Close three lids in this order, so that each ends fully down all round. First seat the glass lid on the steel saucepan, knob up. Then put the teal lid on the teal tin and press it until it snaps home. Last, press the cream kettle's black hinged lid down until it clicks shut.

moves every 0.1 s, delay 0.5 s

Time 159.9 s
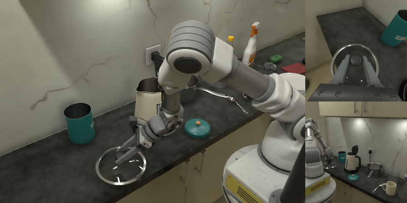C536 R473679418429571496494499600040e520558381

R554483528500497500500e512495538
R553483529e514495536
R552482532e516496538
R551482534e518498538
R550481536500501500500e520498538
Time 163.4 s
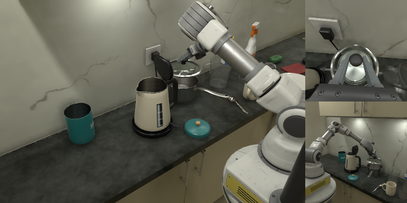C536 R537650541460571558582500557040e532566435

R499526507
R499527507e496522511
R498523504
R499519502
R500513501
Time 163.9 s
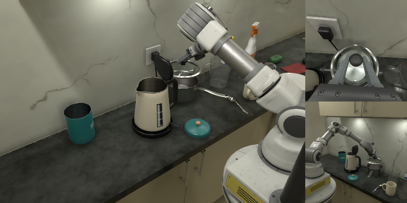C536 R537652542460571558582500557040e531566435

R500510501
R499509500
R499508500
hold
R500503501
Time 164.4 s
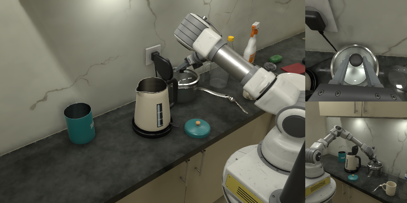C536 R536663544460571558582500557040e530575440

hold
hold
R500500500
hold
hold
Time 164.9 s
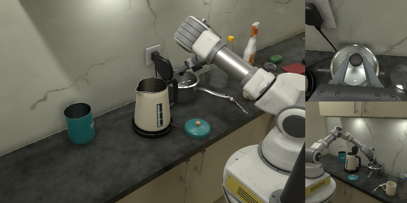C536 R536666544460570559582500557040e530578441

hold
R500499500
hold
hold
hold
R500500500500500500520
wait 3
R501499498500499500500
R504493492500497500500
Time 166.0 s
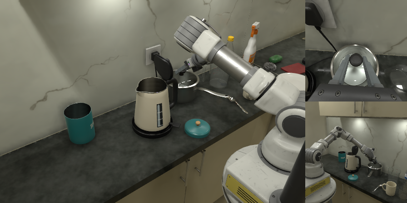C536 R536666544460571558582500557041e530577441

R509486482500494500500
R515484467500491500500e504480491
R519487454499489500500e503479489
R520494446499488500500e502481489
R520500443499489500488e503484491
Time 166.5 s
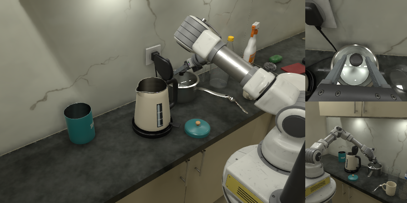C536 R536666544459570558582500557060e530577441

R520506441500490500500e502489493
R518510441499490500500e500494495
R517513442499490500500e500499499
R515517442499490499500e500503502
R514519442499490499500e499508506
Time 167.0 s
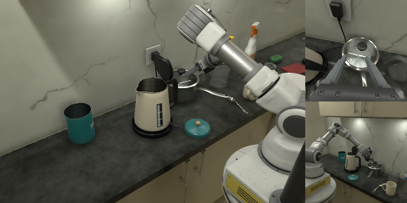C536 R544660525451571551572500569060e531569437

R512522441499489500500e499513511
R509525444499488500500e499521515
R505526450499487500500e498525516
R501522465500488500500
R499517480500490500500
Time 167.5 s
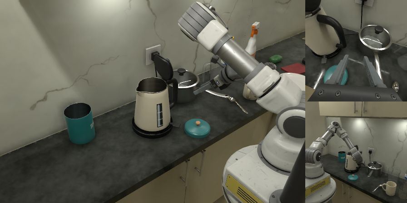C536 R552666497444571543561500580048e532566435

hold
R499504498
hold
hold
R499501500
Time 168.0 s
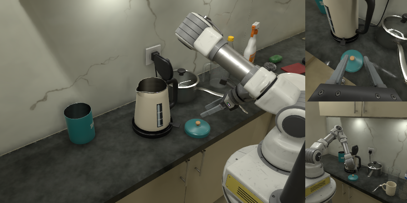C536 R555676475437571532545500589048e531575440

R496509500499499500500
R491518500
R489524501e492518501
R489524501500500499500e491518499
R490521502e493516499
R492517502e494512499
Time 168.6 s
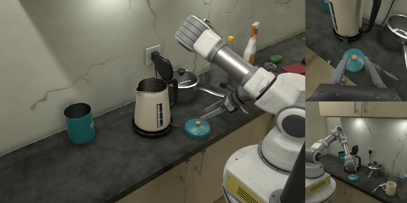C536 R554678474436571529542500591048e531577442

R495510502e496507499
R498504501e499502500
hold
R500500500500500500460
R500500500500500500460
